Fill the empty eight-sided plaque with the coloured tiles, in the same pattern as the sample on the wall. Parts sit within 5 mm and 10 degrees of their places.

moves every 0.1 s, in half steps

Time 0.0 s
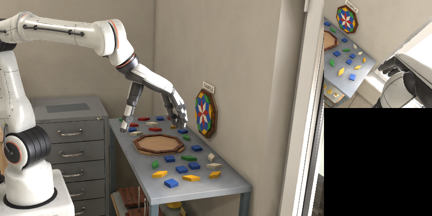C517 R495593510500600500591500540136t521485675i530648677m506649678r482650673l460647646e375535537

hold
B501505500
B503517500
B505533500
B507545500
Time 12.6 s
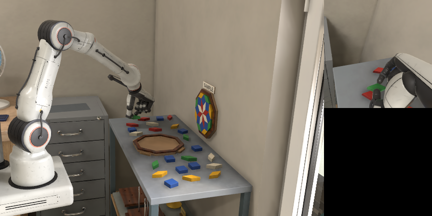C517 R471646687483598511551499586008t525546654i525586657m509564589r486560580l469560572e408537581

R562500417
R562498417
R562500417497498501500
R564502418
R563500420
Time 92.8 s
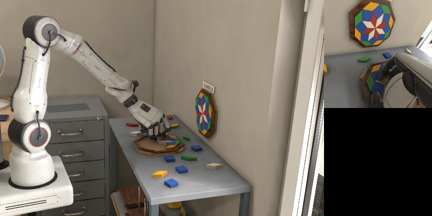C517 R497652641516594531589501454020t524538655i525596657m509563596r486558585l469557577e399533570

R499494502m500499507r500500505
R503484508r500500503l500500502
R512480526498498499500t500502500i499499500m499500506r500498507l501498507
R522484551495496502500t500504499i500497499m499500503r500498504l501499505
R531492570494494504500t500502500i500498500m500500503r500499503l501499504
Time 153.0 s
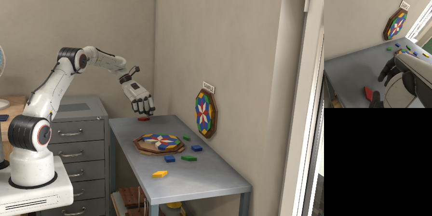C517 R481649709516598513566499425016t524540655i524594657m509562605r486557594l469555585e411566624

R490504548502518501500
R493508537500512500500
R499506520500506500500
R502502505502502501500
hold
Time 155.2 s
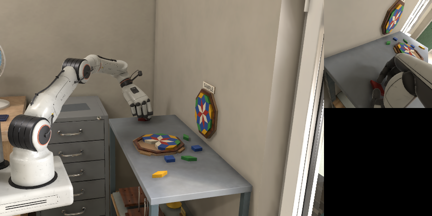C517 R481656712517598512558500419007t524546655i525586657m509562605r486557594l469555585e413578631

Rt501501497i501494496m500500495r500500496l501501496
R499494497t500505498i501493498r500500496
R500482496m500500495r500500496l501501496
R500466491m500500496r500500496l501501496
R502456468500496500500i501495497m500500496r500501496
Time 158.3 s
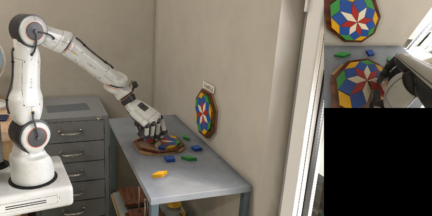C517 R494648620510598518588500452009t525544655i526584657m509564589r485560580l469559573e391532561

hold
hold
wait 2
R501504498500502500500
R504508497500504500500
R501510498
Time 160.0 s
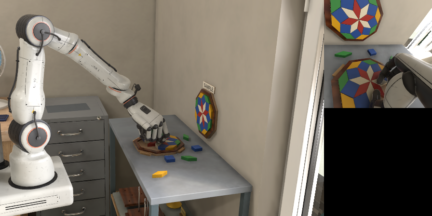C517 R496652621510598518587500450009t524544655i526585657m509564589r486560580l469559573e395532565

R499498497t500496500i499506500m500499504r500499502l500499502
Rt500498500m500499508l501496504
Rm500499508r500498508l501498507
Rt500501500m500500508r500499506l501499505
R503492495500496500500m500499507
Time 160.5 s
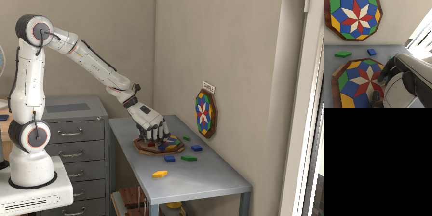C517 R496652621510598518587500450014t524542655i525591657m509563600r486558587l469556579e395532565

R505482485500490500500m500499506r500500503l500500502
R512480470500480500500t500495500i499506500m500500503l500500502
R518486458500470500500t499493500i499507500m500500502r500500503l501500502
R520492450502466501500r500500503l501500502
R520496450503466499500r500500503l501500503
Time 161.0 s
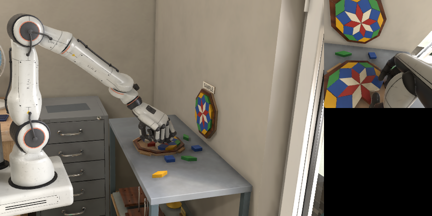C517 R500649612505598520596501473023t524536655i524597657m509562605r486557592l470556583e390531559

R518498453501468498500r500500503
R516498463499474497500
R513496469501480498500
R512496470500482500500
R511498472498482499500
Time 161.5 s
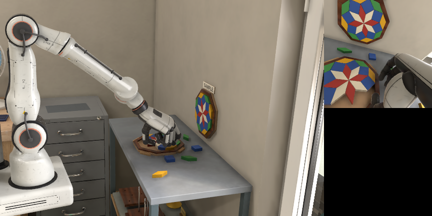C517 R503649603500598521600501495023t524535655i524598657m509562605r486557594l470556585e387531557

R512498475499484497500
R510498474500484500500
R510498474500484500500
R510500474500484500500
R510500474500482500500
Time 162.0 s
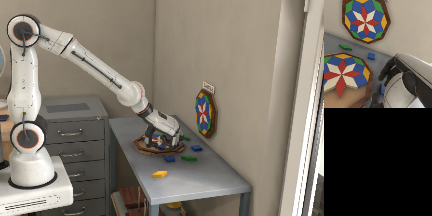C517 R506649597497598520599501510023t524535655i524598657m509562605r486557594l470556585e390531558

R511500472500480500500
R510502474501482498500
R510504474501482498500
R511506477500482500500
R508506484500488500500
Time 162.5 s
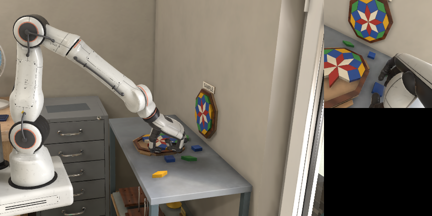C517 R509650590494598520596500527023t524535655i524598657m509562605r486557594l470556585e395532558

R502502492
hold
hold
R512516499
R521530497500502500500
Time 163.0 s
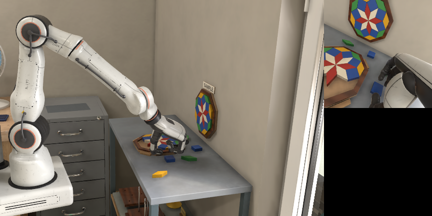C517 R510651590494598520596500528023t524535655i524598657m509562605r486557594l470556585e398532558

R517528497
R505512498t501504500i500497500
R498506499t501510500i501491500
Rt500506500i500495500
Rt500501499i500498499m500500499r500500498l500500499
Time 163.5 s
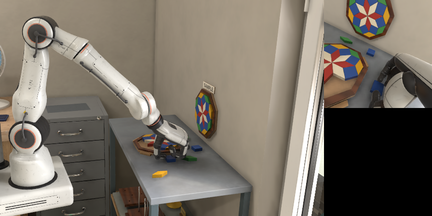C517 R512656589494598520596500527014t524542655i524592657m509562605r486557594l470556585e402533558

Rt500502498i500497497m500499495r500500496l500500496
Rt501503498i501496498r500500496l501500496
Rt501505499m500500495r500500496l501501496
R500496500i501496499m500500495r500500496l501501496
R499484502m500500496r500500496
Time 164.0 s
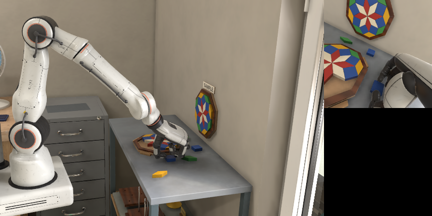C517 R512655589494598520596500527014t525542655i525592656m509561597r486557587l470557578e402533558

R493468505t500505498i501495498m500500496r500501496l500501497
R478458523m500500496r499501496l500501497
R464458543m500500496r499501496l500501497
R448472562m500501496r499501496l500501497
R442488570
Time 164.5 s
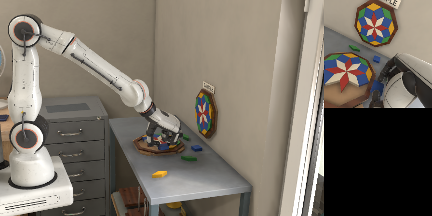C517 R506647598495598520596499527014t525542654i525592656m509562591r486558581l469558574e391531558

R443500568m500502498r500502498l500501498
R452504557
R465508541
R479508525
R490506511
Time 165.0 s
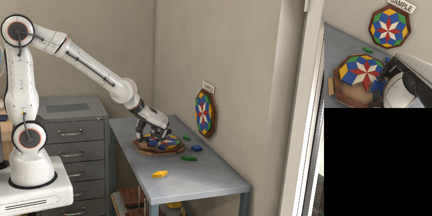C517 R494648612495598519596500527015t525542654i525592656m509564589r486560580l469559572e385531556

R496502503
hold
hold
hold
R498502499502496501500
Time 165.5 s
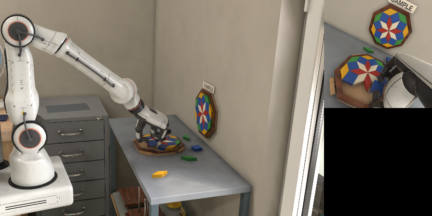C517 R494649612494598520596500527015t525542654i525592656m509564589r486560580l469559572e385531556

R496506498504494502500
R496508498504496502500
R498510499
R501508503
R504502506
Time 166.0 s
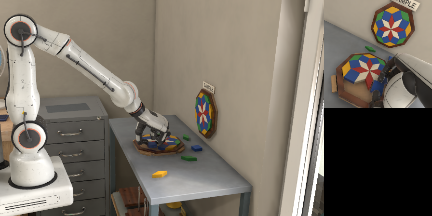C517 R494651612493597522595500530015t525542654i525592656m509564589r486560580l469559572e387531557

R504504506
R501508503i500496499r500501500
Rt500502499i500498499
Rt500499500i500501500r500499500
Rr500499500
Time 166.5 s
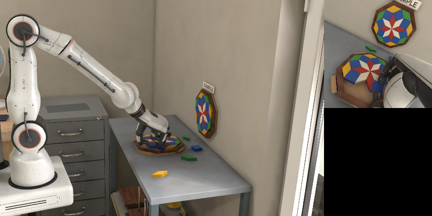C517 R494652613493597522595500530015t525541654i525592656m509564589r486560580l469559572e388531558

R500498500t500498500i500502500
Rt500496500i500503500m500499506r500499505l501498505
Ri499503500m500498510l500498504
Rt499498500m500498510r500496506l501498508
R507490495500496500500m500500508r500499507l500499505
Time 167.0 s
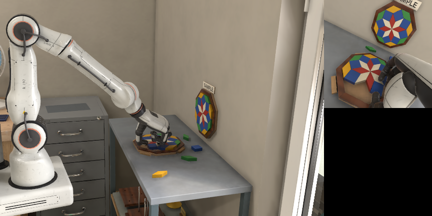C517 R494652613493597522595500530020t524538654i524596656m509561599r486557585l469557577e388531558

R517480488500492500500t500503500i500498500m500501507r500500508l501499507
R534482476500482500500i500499500m500501504
R550490466498472499500t501505499i501497499m500500499r499500500l501500501
R564496460500466500500t500499500i500499500m500500501r500500501l500500501
R568498455500464500500t500500499i500498499m500500499r500500499l500500499
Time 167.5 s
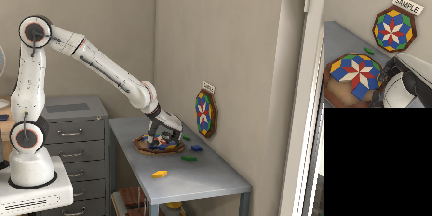C517 R506649605488598519586501551016t524540654i524594656m509562605r486557593l470556584e399532559

R569498453501464498500t500499501i500499501m500500501r500500502l500499501
R569498453499464497500t500501500i500498500r500500501
R569500453499464497500t500500501i500500501
R567502457500464500500
R553504463500470500500
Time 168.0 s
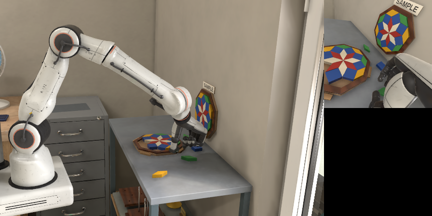C517 R525649593484598513563500578016t524540655i524593657m509562605r486557594l469555584e424539557

R537508474498480499500
R520506485501490498500
R507502495501496498500
hold
hold
hold
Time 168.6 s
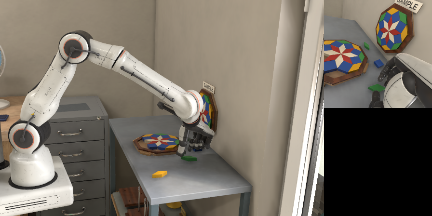C517 R529650590483598512557500582016t524540655i524593657m509562605r486557594l469555584e432543556

hold
hold
R497496501
hold
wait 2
R508514506
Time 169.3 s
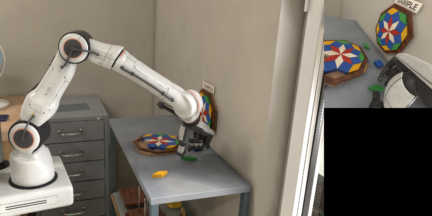C517 R529650590484598512557500582016t524540655i524593657m509562605r486557594l469555584e432543556

R516530512
R513528511
R503512504t500503500i500497500
R498504499t500508500i501491500
Rt500511500i501487500
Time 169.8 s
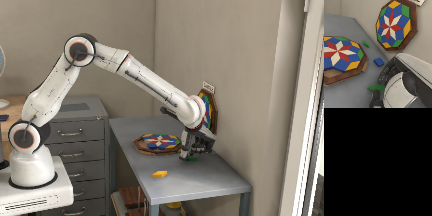C517 R531656592483598512557500582007t524546655i525587657m509562605r486557594l469555584e436546556

Rt500509500i501494500
Rt500497499i500498498
R497500501t501499497i501496496m500500499r500500498l501501499
Rt501501496i501494496m500500495r500500496l501501496
R498496499t501504498i501496498r500500496
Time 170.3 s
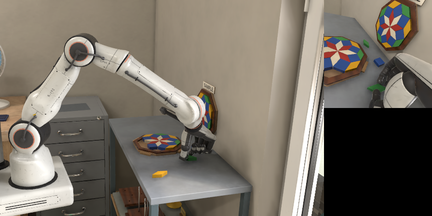C517 R531656592483598512557500582008t525544654i525584656m509562603r486557592l470556583e436546556

R498484499t500506498i501495499m500500495r500500496l501501496
R493470501m500500496r500500496l501501496
R476458508500498500500m500500496r500500496
R456456519500496500500m500500496r500501496l500501497
R436470527500494500500i501494497m500500496r499501496l500501497
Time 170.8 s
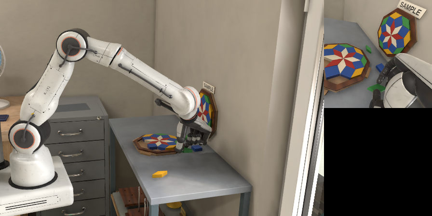C517 R527648594484598512556499583007t524545654i526585657m509562595r486557585l470557577e429542557

R422486533499492502500m500500496r499501496l500501497
R414496536499492502500m500501496l500501497
R416498537500492500500r500502498l500501498
R425502531502492501500m500502498
R440504524501494503500
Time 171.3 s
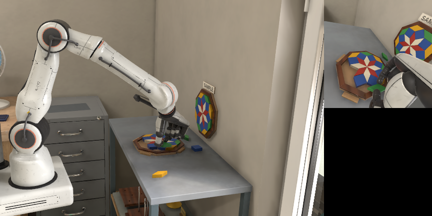C517 R504647604484598510550499587008t524545654i526585657m509564589r486559580l469559573e413535559

R458508518501496503500r499502499
R474510512
R487508505499498502500
hold
hold
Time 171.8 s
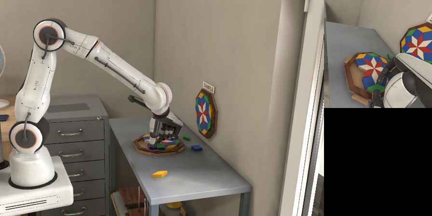C517 R499649606482598510549500587008t524545654i526585657m509564589r485561580l469559573e410534560

hold
R498502499501498503500
R498506499503498504500
R498508499
R497508501
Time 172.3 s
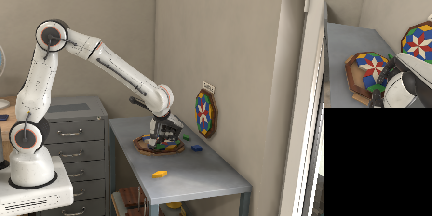C517 R499650606481598511548500588008t524545654i526585657m509564589r485561580l469559573e412535560

R498506504
R497504505
R498504504
R497508501
Rt500502499i500497499
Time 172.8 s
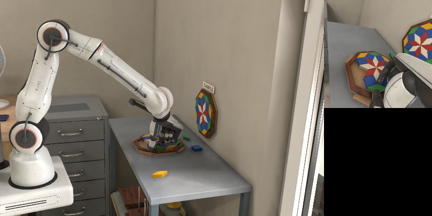C517 R499652607480598511548500588008t524545654i526585657m509564589r485561580l469559573e413535560

R497500501t500499500i500501500
hold
Rt500498500i500502500
Rt500496500i499506500m500499505r500498503l500499502
Rt500498500m500499508r500499505l500499505
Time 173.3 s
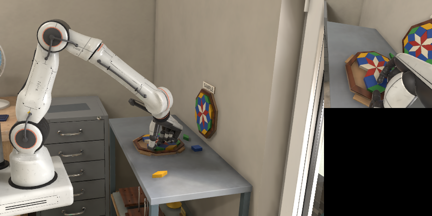C517 R499652608481598511548500588012t524542654i525588657m509564591r485560581l469559573e413535560

Rm500500508r501496507l500499506
Rt500501500m500500508r500498508l501499503
R506492501500504500500m500499507r500499507l502497505
R515484505502512501500m499499506r500501505
R529482509502522501500t499495500i499505499m499500502r500500503l501498504
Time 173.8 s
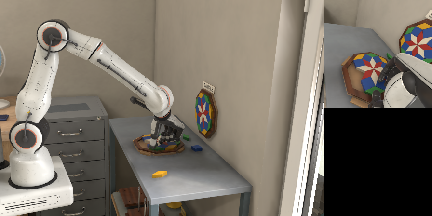C517 R501650608481597513553500585014t524542654i525592657m509562604r486557593l470555582e413535560

R540488515503532499500t499493500i499507499m500500502l500500502
R547492518503538499500l500501502
R548494516503538499500
R546496515504538497500l500500501
R544496515502538496500
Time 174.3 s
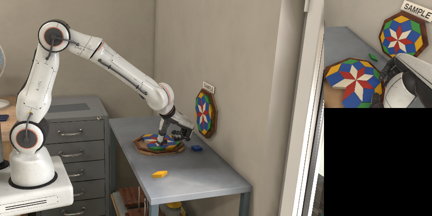C517 R514649613485597521579499562024t523535654i524598656m509562606r486557594l470555585e413535561

R543498516502540496500
R541498516502540496500
R538498514504540497500
R536496513502538496500
R532498511502534496500
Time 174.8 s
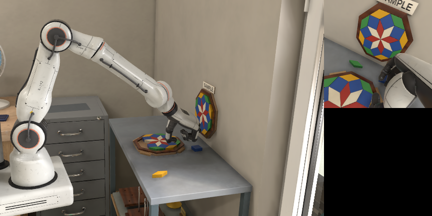C517 R526649618494596526595498530024t523535654i524598656m509562606r486557594l469555585e413536564

R526498510502532496500
R522500509501530498500
R519498507501526498500
R515498505501522498500
R512498503501518498500
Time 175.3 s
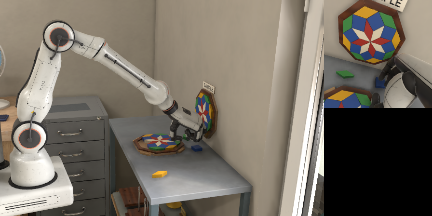C517 R532649620501596528600497506024t523535654i524598656m509562606r486557594l469555585e414536566

R512498503501518498500
R512498503501520498500
R512498503501520498500
R510498503500520500500
R510498503500520500500
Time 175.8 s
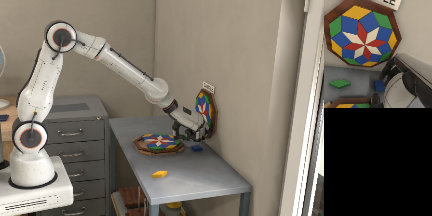C517 R535649621507596528599497488024t523535654i524598656m509562606r486557594l470555585e415537568

R510498503500524500500
R512498503503530499500
R514498502503534499500
R513498502503536499500
R510498503501540498500
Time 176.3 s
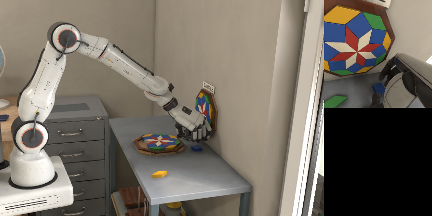C517 R539649622515595527591497459024t523535654i524598656m509562606r486557594l470555585e417538572

R508500502501540498500
R506498501502538501500
R503500499502538501500
R500500500503538499500
R500502500502538501500
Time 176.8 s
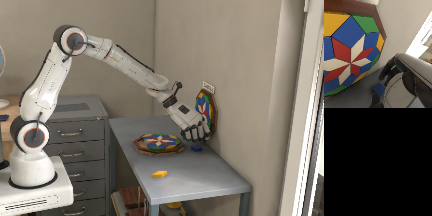C517 R541649622525594522571498429024t523535654i524598656m509562606r486557594l470555585e421541579

R499500497502538501500
R496502498502538501500
R496506498502538501500
R497508496502534501500
R497508496502526501500
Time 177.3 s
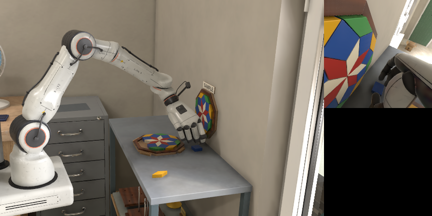C517 R541650621531594515543500410024t523535654i524598656m509562606r486557594l470555585e426546585

hold
hold
hold
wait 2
R502500496
hold
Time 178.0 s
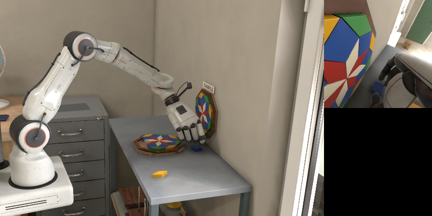C517 R542650621531594514541500409024t523535654i524598656m509562606r486557594l470555585e428547586

hold
hold
R501512485500502500500
R503526475
R503526479500502500500
R499512493t501504500i500498500
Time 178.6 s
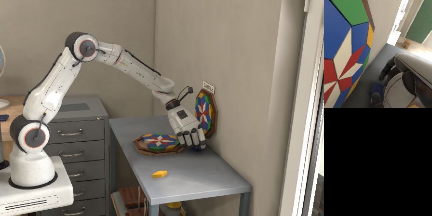C517 R542655617531594514540500408024t523535654i524598656m509562606r486557594l470555585e429547586

R498504499t501509500i501492500
R498502499t501512500i501488500
Rt500506500i501493500
Rt500498499i500499498m500500499r500500499l501500499
Rt500501498i501497497m500499495r500500496l501501496
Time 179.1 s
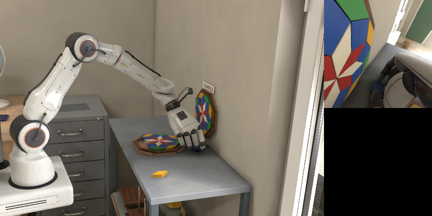C517 R542656617532594513539500408014t524542655i524592657m509562605r486557593l470555585e429548586

Rt500502498
R498494499t501505499i501496499m500500495r500500496l501501496
R496480498m500500495r500500496l501501496
R489464499500496500500i500495499m500500496r500501496
R464456501500488500500t500505498m500500496r500501496l500501497
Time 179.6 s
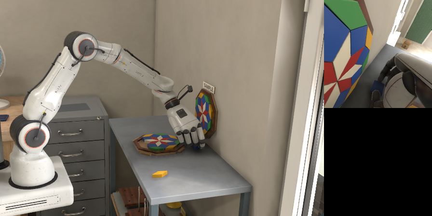C517 R541652618531594514540500409014t525541655i525592656m509562597r486557586l470557578e427546585

R435460502500478500500m500500496r500501496l500501497
R412474502500470500500m500500496r500501496l500501497
R399490502500466500500m500501496r499501497l500501497
R394498504500464500500
R394500504499464502500m500502498r499502498l500501498
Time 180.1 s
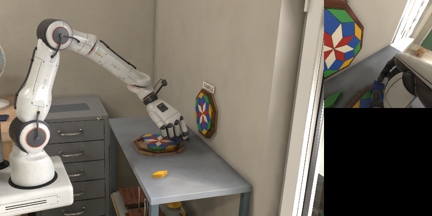C517 R518647620527594521564499423014t524541655i524592657m509563591r486558581l469559573e406535573

R396500503501466503500
R396500503501464503500
R405500503501466503500m500500499r500502499
R419502503501472503500
R441508503501480503500
